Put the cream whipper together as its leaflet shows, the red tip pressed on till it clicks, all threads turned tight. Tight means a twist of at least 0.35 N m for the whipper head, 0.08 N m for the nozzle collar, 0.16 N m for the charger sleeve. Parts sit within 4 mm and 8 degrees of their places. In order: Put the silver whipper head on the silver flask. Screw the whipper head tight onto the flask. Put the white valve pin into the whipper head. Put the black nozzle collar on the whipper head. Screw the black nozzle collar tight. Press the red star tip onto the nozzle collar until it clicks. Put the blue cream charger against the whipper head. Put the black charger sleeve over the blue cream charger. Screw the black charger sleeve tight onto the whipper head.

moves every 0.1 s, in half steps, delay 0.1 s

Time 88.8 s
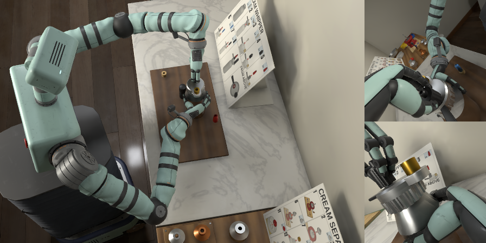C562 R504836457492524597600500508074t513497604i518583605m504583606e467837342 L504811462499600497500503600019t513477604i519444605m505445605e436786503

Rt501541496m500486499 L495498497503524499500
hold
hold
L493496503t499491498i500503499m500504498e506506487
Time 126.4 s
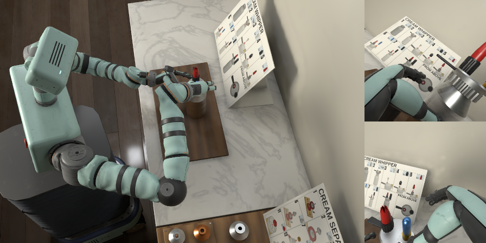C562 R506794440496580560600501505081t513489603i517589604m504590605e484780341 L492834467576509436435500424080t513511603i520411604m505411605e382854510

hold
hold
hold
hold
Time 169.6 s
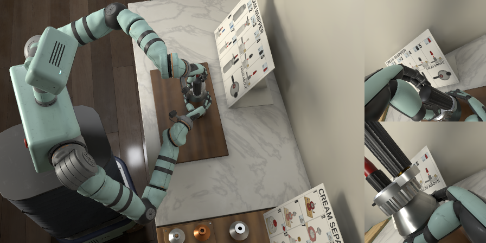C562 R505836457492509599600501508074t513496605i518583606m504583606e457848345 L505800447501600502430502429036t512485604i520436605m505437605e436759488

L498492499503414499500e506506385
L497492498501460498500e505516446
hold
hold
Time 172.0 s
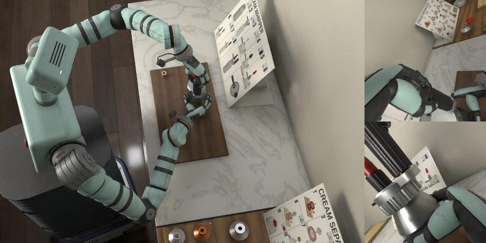C562 R505836457492509599600500508074t513496605i518583606m504583606e457849345 L505799448502600499418502558023t513476604i520440605m504440605e434781508

L498496499498608499500
L497496498500602500500
L498494499501594498500
L497494498501570498500
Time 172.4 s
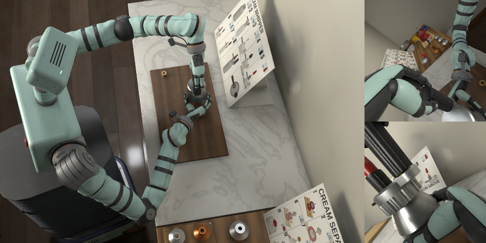C562 R505836457492509599600500508074t513496605i518584606m504583606e457849345 L505800448500600497483503599023t513476604i520441605m505441605e439784497

L493494496501534498500
hold
L493494503
hold
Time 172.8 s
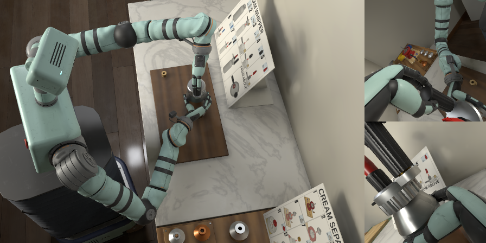C562 R505836456492509599600500508074t513496605i518583606m504583606e457849345 L505800447500600496507504600023t513477604i520441605m505441605e442778485

hold
Lt500493498i500503499m500502499
L494494501t500499500i500499500m500500501
Rt503541497i499476502 L493494503t500501500m500499500
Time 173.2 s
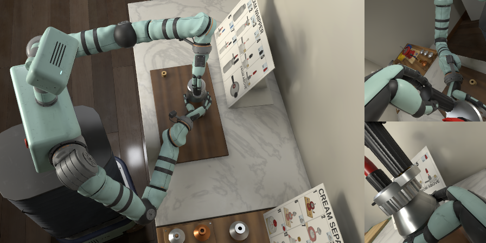C562 R505836456492509599600500508074t513496605i518583606m504583606e457849345 L506800448500600496507504600023t513477604i520441605m504441605e442778485

Lt500501500i500498500m500498500
Lt500501499i500497500m500497499
L494498501502494501500t500501500i500497500m500497500
L494498501502464501500t500502500
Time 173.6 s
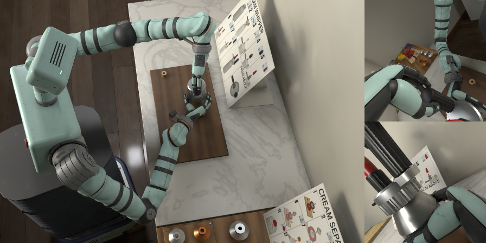C562 R505836457492509599600500508074t513496605i518584606m504583606e457849345 L505799448500600497506503600029t513481604i520438605m504439605e442778485

L493498500500432500500t500502500
L492498502498414499500
L492498502500400500500t500502500
L494498498500392500500t500502500e472496558
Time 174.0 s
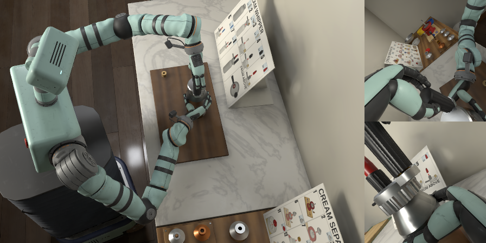C562 R505836457492509599600500508074t513496605i518584606m504583606e457849345 L505799448501600498455502589033t513482604i520437605m504437605e438784500

L495498497499390497500m501499500
L495496497499390497500
L497496498498390499500t500501500
L497496498498390499500
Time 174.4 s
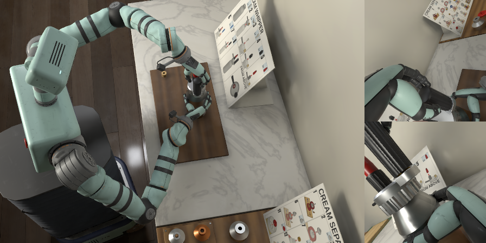C562 R505836457492509599600500508074t513496605i518584606m504583606e457848345 L504800448502600500404502527035t513484604i520437605m505436605e433778508

L499496497500390500500
L499494497500390500500
L498494499501390498500
L498494499503390499500
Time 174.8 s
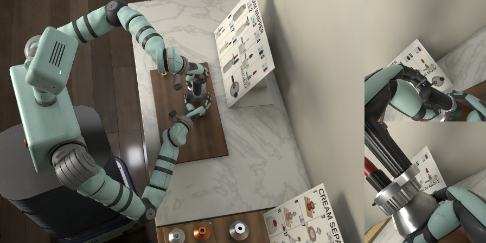C562 R505836457492509599600500508074t513496605i518584606m504583606e457848345 L505800447502600501415502447035t513485604i520437605m505436605e435762495

L498496499502388501500
L497494498502410501500
L495492497501454498500
hold
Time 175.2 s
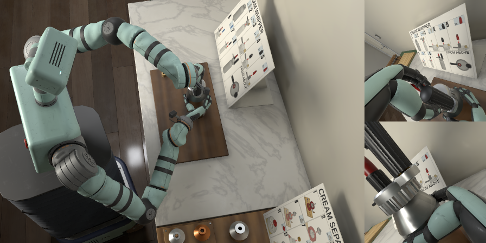C562 R505836457492509599600500508074t513496605i518584606m504583606e457848346 L505799447500600503470503405035t513485604i520437605m505436605e437756469

hold
hold
L497496501t500495500i500504500m500505500
L498496503
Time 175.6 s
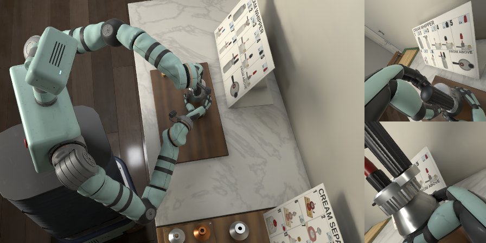C562 R505836457492509599600500508074t513496605i518584606m504583606e457848345 L505799447501600503472503404035t513484604i520437605m505436605e437755467

L498498503i500504500
Lt500496500i500504500m500505500
Lt500496500i500502500m500499500
Lt500501500i500500501m500501500
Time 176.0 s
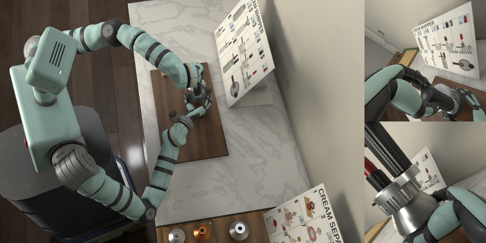C562 R505836457492509599600500508074t513496605i518584606m504583606e457848345 L506799447500600503472503404026t513480604i520441605m505441605e437756467

Lt500496499i500502499m500502499
L496498502500508500500t500492498i499505499m500506499
L496500502499546502500t501489497i499506498m500506498e504506560
Rt501541497 L494498501499586502500i499506499m500506499
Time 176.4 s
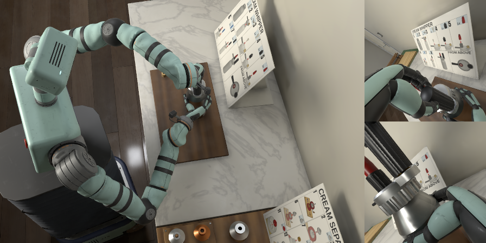C562 R505836457492509599600500508074t513496605i518584606m504583606e457848345 L506800447500600503465503406024t513478604i520441605m505441605e437756468

L493498503498606499500t500489497i500506499m500506498
L495498504498610499500t499488497i500507499m500507498
L496498502499612502500
L496498499499612502500
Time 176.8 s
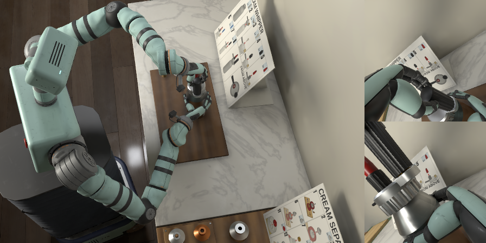C562 R505836457492509599600500508074t513496605i518584606m504583606e457848345 L505799447502600502409503458023t513477604i520442605m506441605e436761492

L496498499497610501500
L496498502497610501500
L498498503497610501500
L499498502497612501500
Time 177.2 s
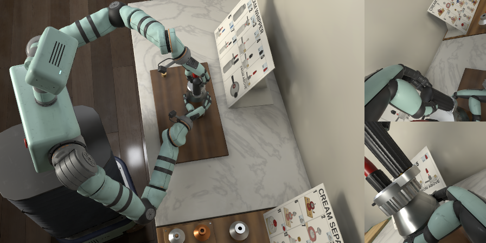C562 R505836457492509599600500508074t513496605i518584606m504583606e457848345 L505799448502600500408502539023t512478604i520442605m506441605e434776507

L497498501498612499500
L497498501498608499500t502488497
L498496499500600500500
L498496499500592500500
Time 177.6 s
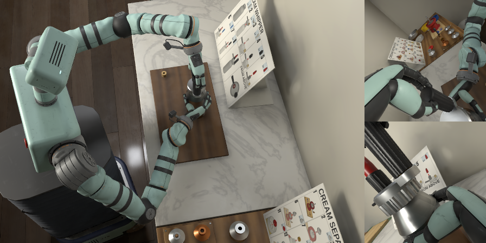C562 R505836457492509599600500508074t513496605i518584606m504583606e457848345 L505799448501600497466503594023t512478604i520443605m506442605e437784501

L497496498501570498500
L494496498501534498500
L493496500
hold
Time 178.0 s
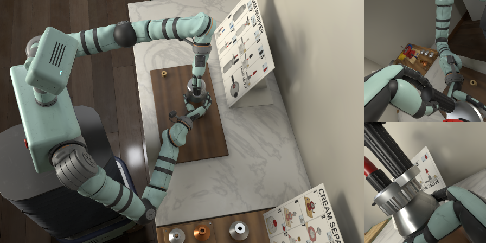C562 R505836456492509599600500508074t513496605i518584606m504583606e457848345 L506800447500600496506504600023t513478604i520443605m506442605e441778485

hold
Lt500493498i499502499m500503499
L496496502t500499500i500499500m500500501
L495496504t500501500m500499500
